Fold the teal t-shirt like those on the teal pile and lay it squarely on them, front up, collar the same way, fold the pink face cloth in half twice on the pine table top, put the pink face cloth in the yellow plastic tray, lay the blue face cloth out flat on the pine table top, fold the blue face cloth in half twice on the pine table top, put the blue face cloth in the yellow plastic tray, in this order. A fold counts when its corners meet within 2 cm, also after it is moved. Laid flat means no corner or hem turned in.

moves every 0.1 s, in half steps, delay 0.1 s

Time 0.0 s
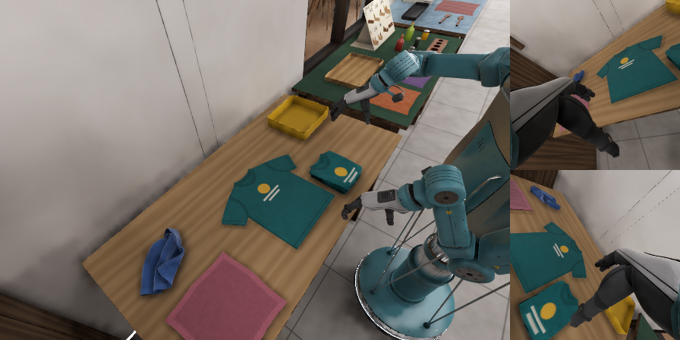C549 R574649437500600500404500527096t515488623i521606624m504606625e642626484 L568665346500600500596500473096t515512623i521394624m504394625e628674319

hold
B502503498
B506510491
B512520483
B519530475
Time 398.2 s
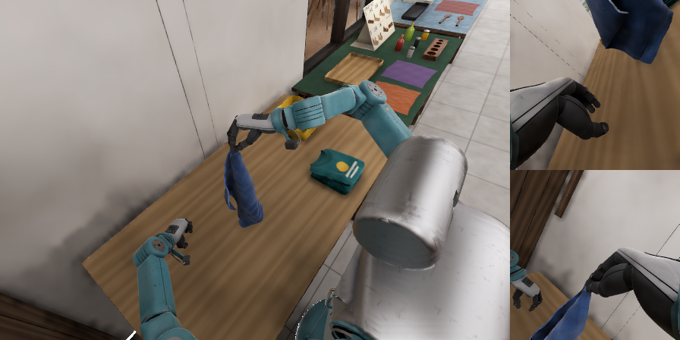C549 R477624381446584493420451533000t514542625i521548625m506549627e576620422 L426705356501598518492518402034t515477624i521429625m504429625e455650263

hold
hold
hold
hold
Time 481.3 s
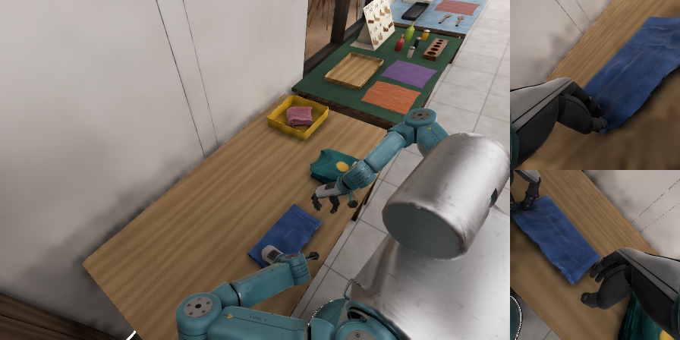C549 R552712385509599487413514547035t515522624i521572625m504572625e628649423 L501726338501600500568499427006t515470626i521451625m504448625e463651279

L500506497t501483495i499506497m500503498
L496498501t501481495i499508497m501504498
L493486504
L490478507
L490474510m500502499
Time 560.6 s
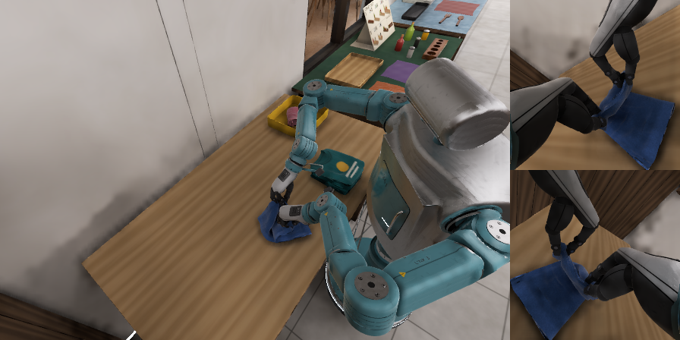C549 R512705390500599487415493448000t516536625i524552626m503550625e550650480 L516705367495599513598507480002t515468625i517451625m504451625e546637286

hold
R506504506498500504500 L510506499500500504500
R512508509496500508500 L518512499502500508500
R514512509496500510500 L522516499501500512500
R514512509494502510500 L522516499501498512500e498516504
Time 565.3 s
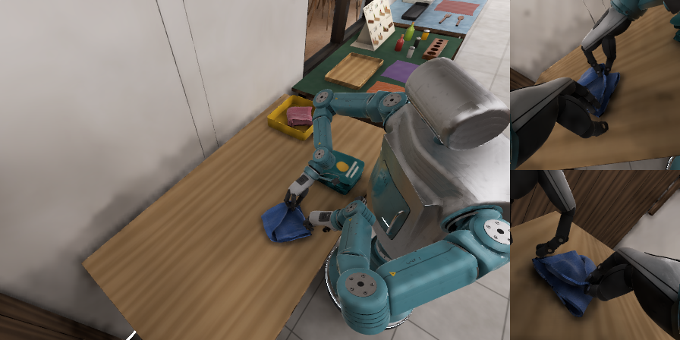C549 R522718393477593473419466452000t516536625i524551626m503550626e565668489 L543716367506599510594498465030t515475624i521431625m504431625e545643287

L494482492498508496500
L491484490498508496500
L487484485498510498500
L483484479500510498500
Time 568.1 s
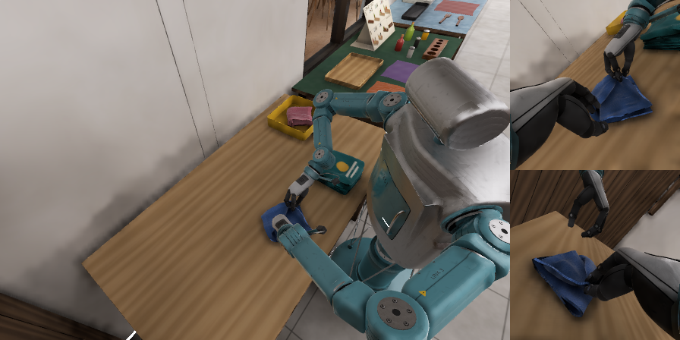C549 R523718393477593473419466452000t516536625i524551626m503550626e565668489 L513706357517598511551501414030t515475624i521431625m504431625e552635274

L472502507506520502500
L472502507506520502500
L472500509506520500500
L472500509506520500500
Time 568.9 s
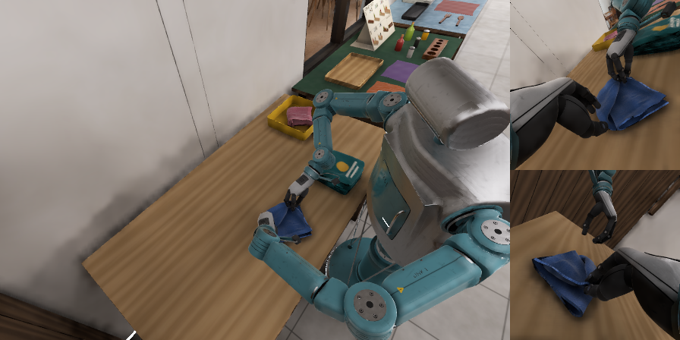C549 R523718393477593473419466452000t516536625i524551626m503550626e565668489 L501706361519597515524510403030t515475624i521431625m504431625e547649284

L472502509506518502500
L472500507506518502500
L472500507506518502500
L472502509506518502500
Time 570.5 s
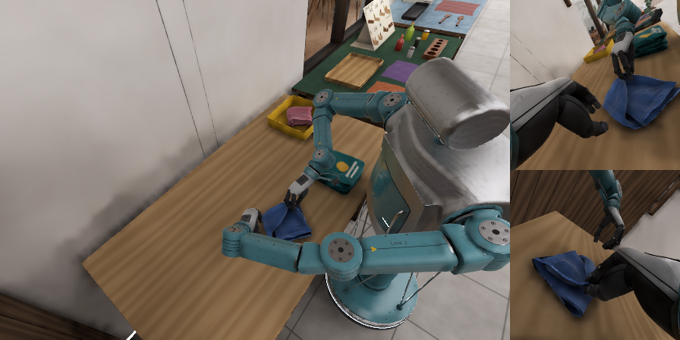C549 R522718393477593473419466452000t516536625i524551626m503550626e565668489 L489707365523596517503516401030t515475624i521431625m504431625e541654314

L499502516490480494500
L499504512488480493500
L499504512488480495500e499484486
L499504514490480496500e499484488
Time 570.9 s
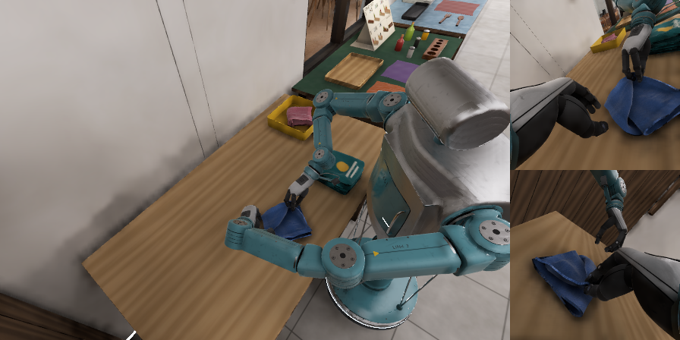C549 R522718393477593473419466452000t516536625i524551626m503550626e565668489 L489707368526596512518507402030t515475624i521431625m504431625e541653310

L499504514490480496500
L499504514488480495500
L497504514488480495500
L499506514488480495500
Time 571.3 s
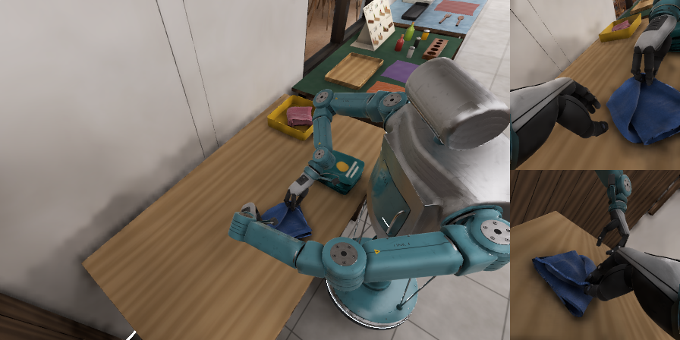C549 R522718393477593473419466452000t516536625i524551626m503550626e565668489 L489708371528596508533498406030t515475624i521431625m504431625e541650308

L499506514488480495500
L499506512488480495500
L499506512488480495500
L499506514488480497500
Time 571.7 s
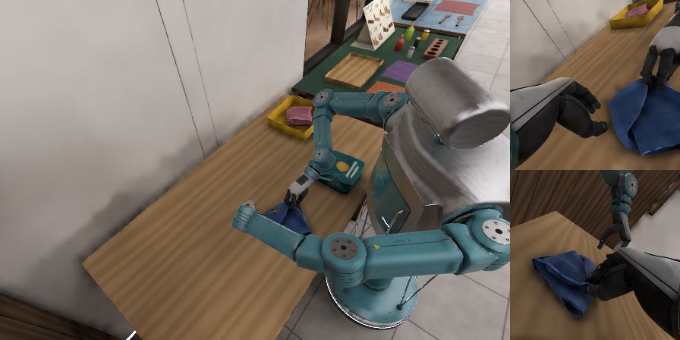C549 R522718393477593473419466452000t516536625i524551626m503550626e565668489 L489709374531595504547489412030t515475624i521431625m504431625e541648310

L499506514488480497500
L497508514488480497500
L499508514488480497500
L499508514488480497500
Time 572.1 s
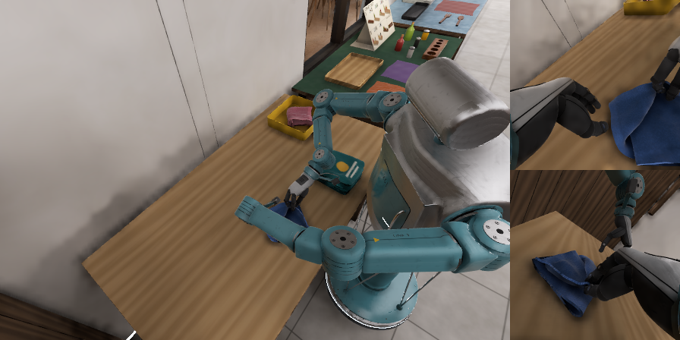C549 R522718393477593473419466452000t516536625i524551626m503550626e565668489 L489711376533594500559480422030t515475624i521431625m504431625e540645313

L499510514488482497500
L499512514488482497500
L499512512486480497500
L497512512486480499500
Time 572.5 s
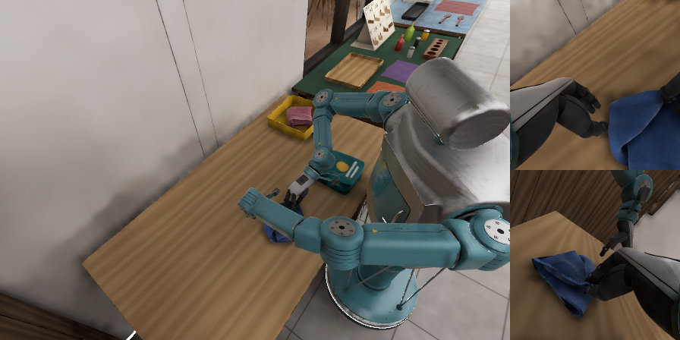C549 R522718393477593473419466452000t516536625i524551626m503550626e565668489 L489713379535593497569472433030t515475624i521431625m504431625e540644318

L499512514486480499500
L499514514486480499500e504512530
L499514514488482499500e502520532
L499516514488482499500e506522534
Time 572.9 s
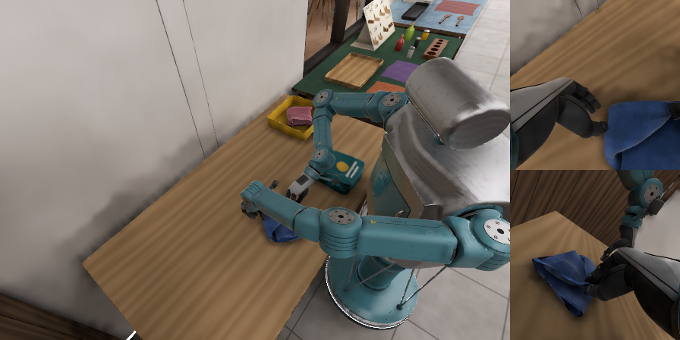C549 R523718393477593473419466452000t516536625i524551626m503550626e565668489 L489716382537592493577465447030t515475624i521431625m504431625e541644325

L499516514486482499500e510520543
L499516514486480499500e514522549
L499518516486480499500e519524555
L499516514486482499500e525524561
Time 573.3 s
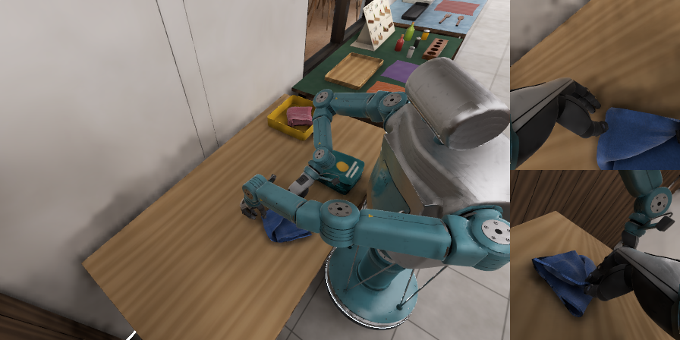C549 R522718393477593473419466452000t516536625i524551626m503550626e565668489 L488719385540591489583459462030t515475624i521431625m504431625e543649334

L500510508e518516541
hold
hold
hold
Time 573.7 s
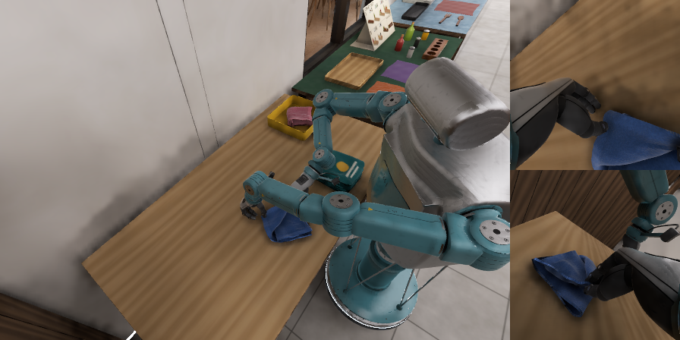C549 R522718393477593473419466452000t516536625i524551626m503550626e565668489 L488721386541590487585457470030t515475624i521431625m504431625e546652342

hold
L502498492500494502500t500503500i500496500m500497500
L507494482500490504500t500509500i500491500m500491500
L509492476500488504500t500514500i500486500m500486500
L511494479502490502500t500517500i500484500m500483500e485492443
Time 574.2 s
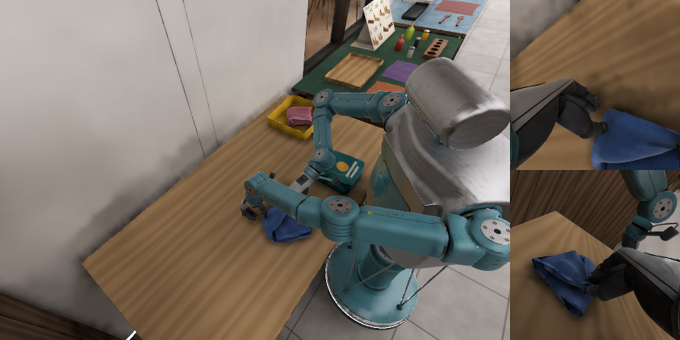C549 R522718393477593473419466452000t516536625i524551626m503550626e565668489 L489721384540591488587459473036t515478624i521427625m504428625e544650336

L511496481502490500500t500514500i500487500m500486500e490500451
L511496483502490500500i500492500e494500460
L511496485500490502500e496498466
L513498487500490502500m500499500e498500470
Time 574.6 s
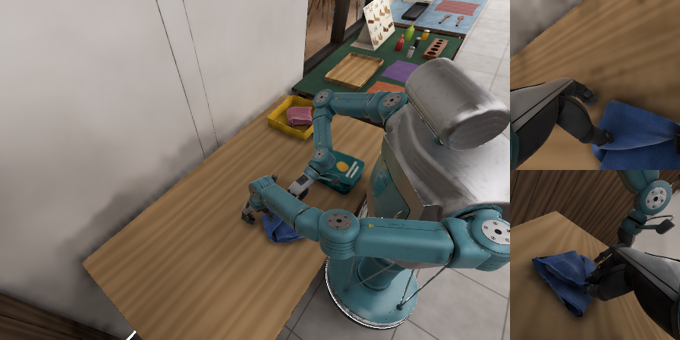C549 R522718393477593473419466452000t516536625i524551626m503550626e565668489 L491720380539592492589460479071t515496624i521411625m504410625e541649325

L513502487500490500500
L511502489500490500500
L511504489500490500500
L510506491500488500500
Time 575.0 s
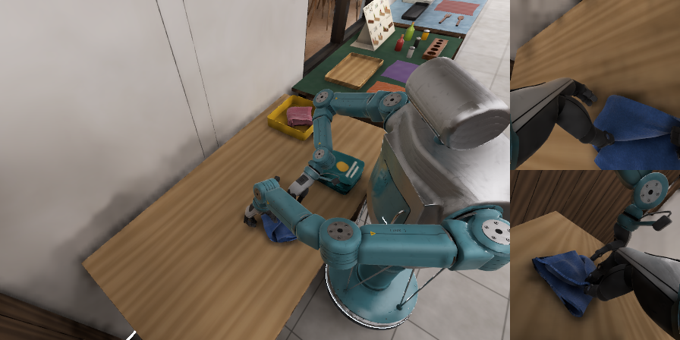C549 R522718393477593473419466452000t516536625i524551626m503550626e565668489 L494720377539592495591461486073t515497624i521410625m504409625e541648320

L510508491500488500500
L510508491500490500500
L510508491500492498500
L510508491500492498500
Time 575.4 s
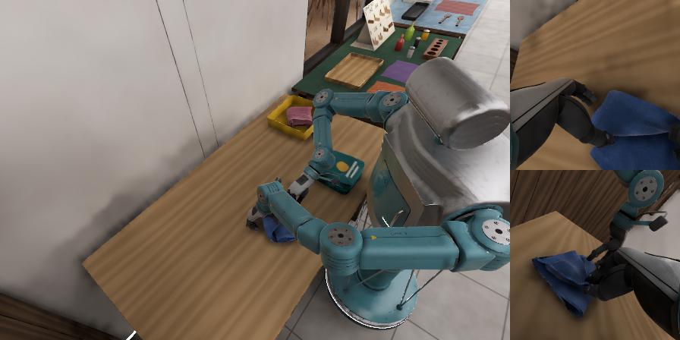C549 R523718393477593473419466452000t516536625i524551626m503550626e565668489 L496721376539592498592461494073t515497624i521410625m504409625e541648316

L510506493
L510504495500498500500
L508500494500498500500
L510500495
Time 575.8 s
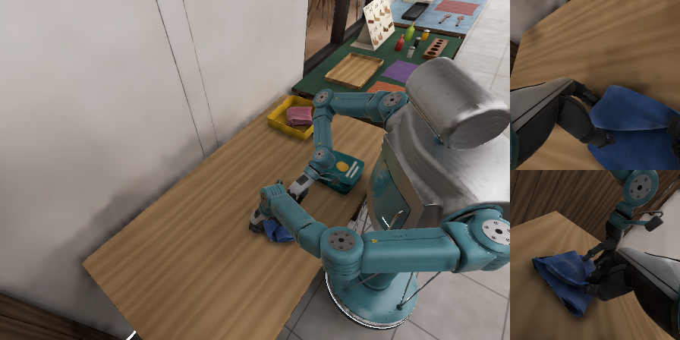C549 R522718393477593473419466452000t516536625i524551626m503550626e565668489 L498722374539592500592461497073t515497624i521410625m504409625e541649314

L512500499
L514500501
L514500503
L514500505
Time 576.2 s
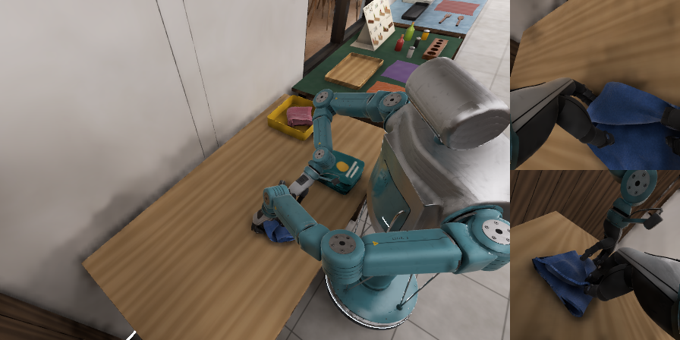C549 R522718393477593473419466452000t516536625i524551626m503550626e565668489 L501722374539592500592461498073t515497624i521410625m504409625e541648312

L514500505
L514500505
L510500504
hold
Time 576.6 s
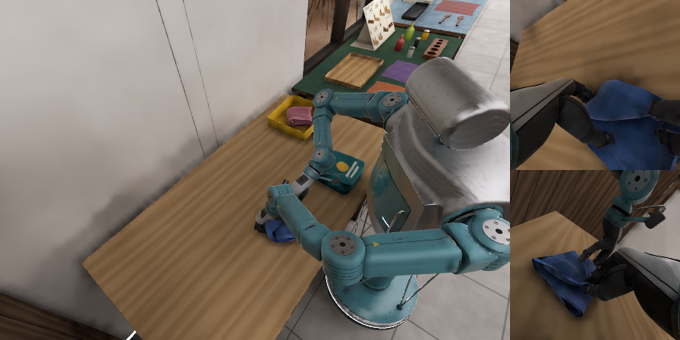C549 R522718393477593473419466452000t516536625i524551626m503550626e565668489 L504722374539592500592461498073t515497624i521410625m504409625e541648311

hold
hold
L502498502
L502496504500502500500
L502494504500504500500
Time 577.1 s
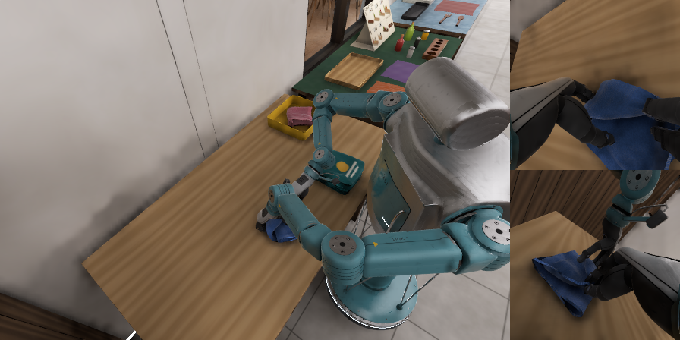C549 R522718393477593473419466452000t516536625i524551626m503550626e565668489 L505722375539592500592461498073t515497624i521410625m504409625e541648311

L504494504500504500500
L504494504
L502494504500504500500e498490504
L502494504
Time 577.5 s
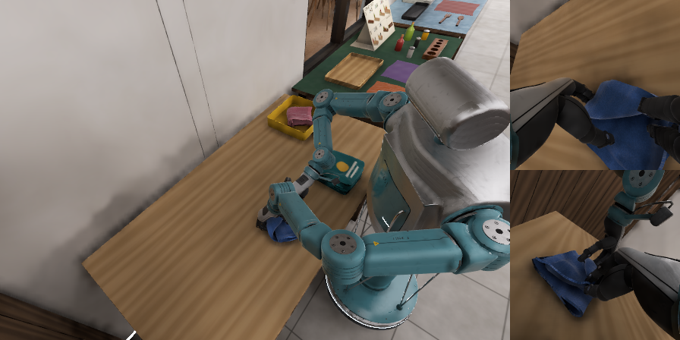C549 R523718393477593473419466452000t516536625i524551626m503550626e565668489 L505721376539592499592461496073t515497624i521410625m504409625e540647312

L504496504500504500500
L504494504500504500500
L502492504500506500500
L502492504
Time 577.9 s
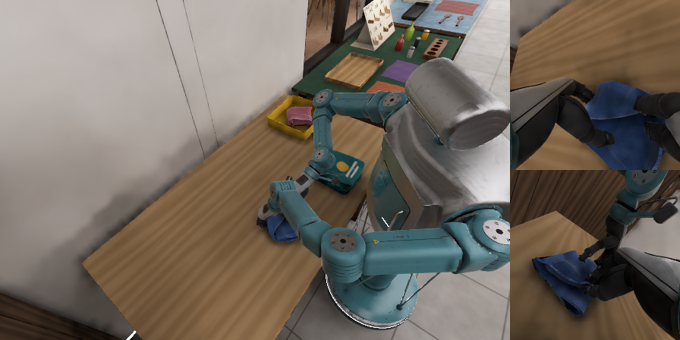C549 R523718393477593473419466452000t516536625i524551626m503550626e565668489 L506720377539592498592461492073t515497624i521410625m504409625e540646312

L502494504500504500500
hold
L500498502500502500500
hold
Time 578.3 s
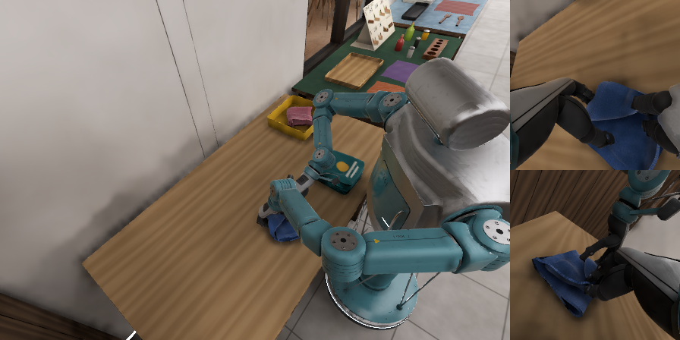C549 R522718393477593473419466452000t516536625i524551626m503550626e565668489 L506718377539592497591461490073t515497624i521410625m504409625e540645312

hold
L500498500500502500500t500497500i500503500m500503500
L502494502i500502500m500501500
L502492502500504500500t501492500i500505500m500503500
L502494504500506500500t500499500i500501500m500501500
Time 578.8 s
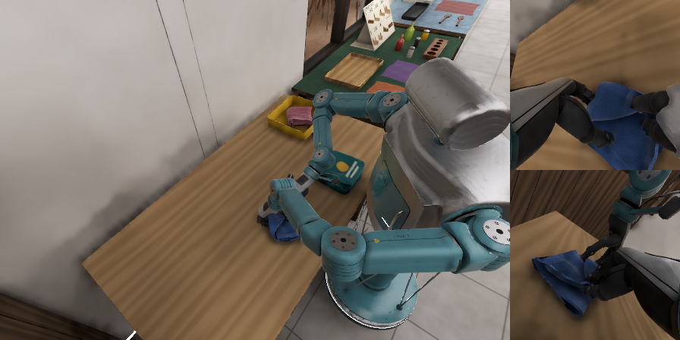C549 R522718393477593473419466452000t516536625i524551626m503550626e565668489 L506718378539592496591461489070t515495624i521411625m504411625e540645312

L502494504500506500500t500494500i500505500m500503500
L502492504500504500500t500501500i500500501m500502500
L502492504500504500500i500499500
L502494504500506498500i500498500
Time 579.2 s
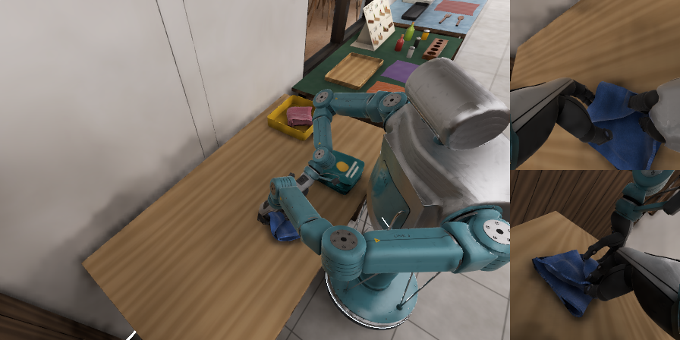C549 R522718393477593473419466452000t516536625i524551626m503550626e565668489 L506716378539592495591461486062t515491624i521415626m504413625e540644312

L502494504500506498500
L502492506500506496500
L504490506498506496500
L504492506498506496500
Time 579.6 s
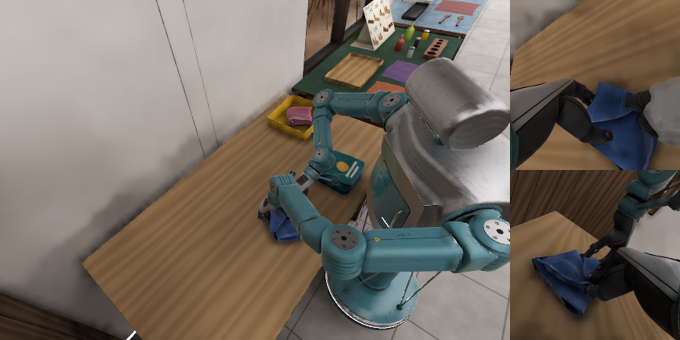C549 R522718393477593473419466452000t516536625i524551626m503550626e565668489 L507715379540591493589459482064t515492624i521413626m504413625e540644313

hold
L500498500500502500500
hold
hold
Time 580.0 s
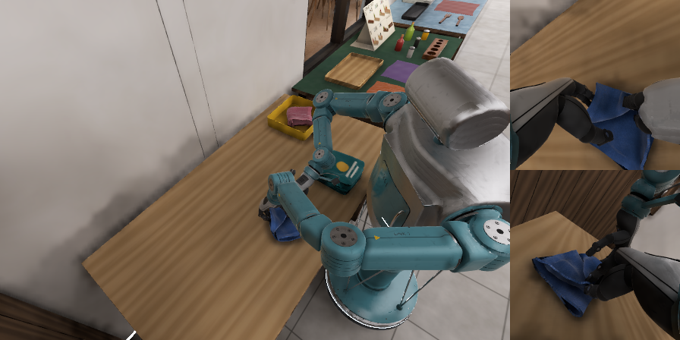C549 R522718393477593473419466452000t516536625i524551626m503550626e565668489 L507714380541591491588458479065t515492624i521413626m504413625e540643314

L498500504500502500500t500497500i500502500m500503500
L496502508500504500500t500492500i500508500m500508500
L495502512500504500500t500488500i500511500m500512500
L495500512500506500500t500489500i500511500m500512500
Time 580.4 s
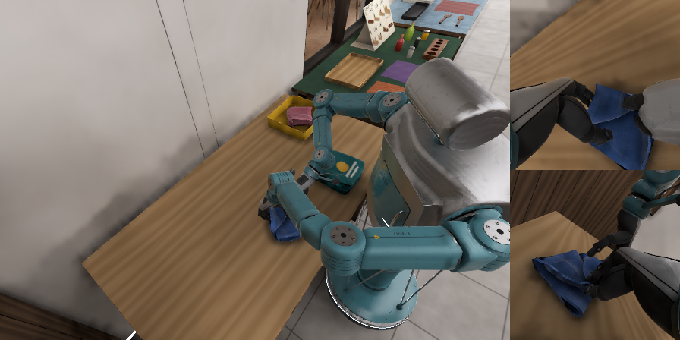C549 R522718393477593473419466452000t516536625i524551626m503550626e565668489 L507714381541591491588458478059t515490624i521416626m504417625e540644315

L496500510t500499500i500501500m500501500
L496500510500504500500t500494499i500505499m500502499
L496500510500504500500t500498500i500505500m500503500
L498500510500504500500t500496500i500505500
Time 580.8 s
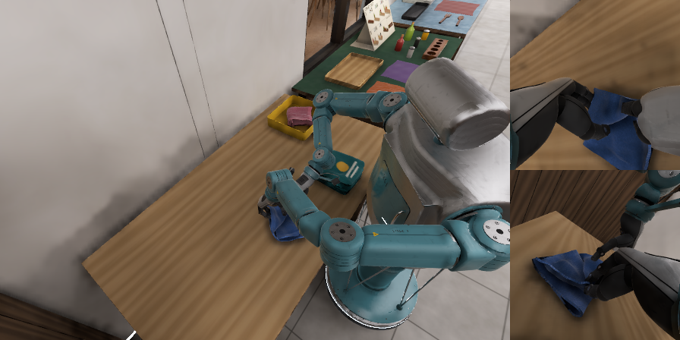C549 R522718393477593473419466452000t516536625i524551626m503550626e565668489 L506714383541591489587458475043t515481624i521424625m504425625e540644318

L496500510500504500500t500498500m500501500
L496500510500504500500t500490498i500506498m500503499
L495500512500504500500t500499500i500502500m500501500e504512508
L496500510i500499500e501516510
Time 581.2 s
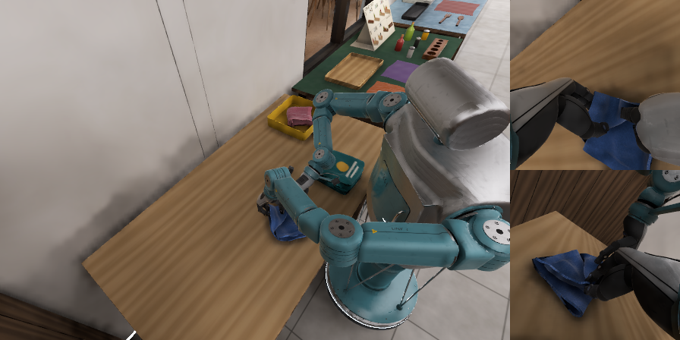C549 R522718393477593473419466452000t516536625i524551626m503550626e565668489 L505714385541591488586458472032t515476624i521430625m504429625e540645320

L496502510500504500500i500497501e504514508
L498500510e501512510
Lt500501500
hold
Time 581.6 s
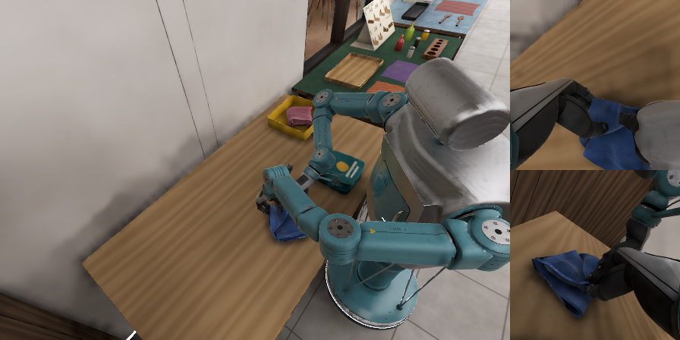C549 R522718393477593473419466452000t516536625i524551626m503550626e565668489 L504714387540591487585457470033t515477624i521429625m504429625e541648323

hold
L498502500t500495500i500505500m500505500
L494504502e504510502
L494504504500500502500i500505500m500505500e504516502
L494502504t500496500i500505500m500505500e504514502
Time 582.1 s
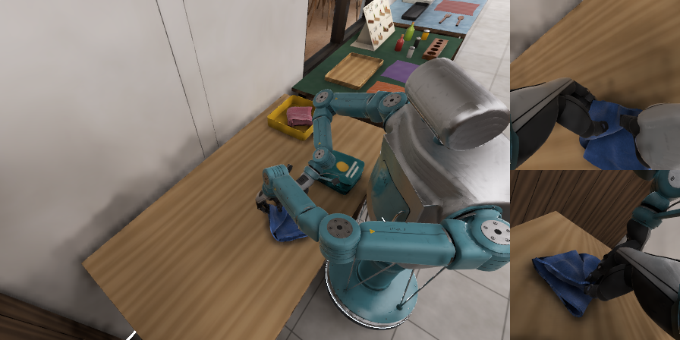C549 R522718393477593473419466452000t516536625i524551626m503550626e565668489 L504714387540591487585458470026t515474624i521433626m504433625e541649323

L496502502502500502500t500496500i500505500m500505500
L494502502i500506500m500505500
L494502502500500502500t500496500i500506500m500505500
L494502504t500496500i500506500m500505500
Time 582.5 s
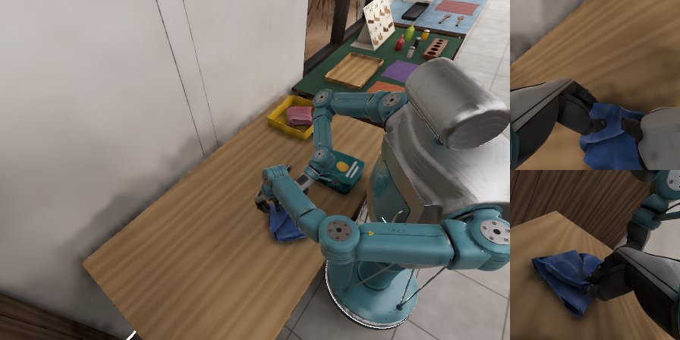C549 R522718393477593473419466452000t516536625i524551626m503550626e565668489 L502715388539591488586459470016t515469624i521439626m504439625e541651324

L496502502500500502500t500496500i500506500m500505500
L496502502t500496500i500506500m500505500
L494504502502500502500t500496500i500506499m500505500
L494502504t499496500i500507499m500505500
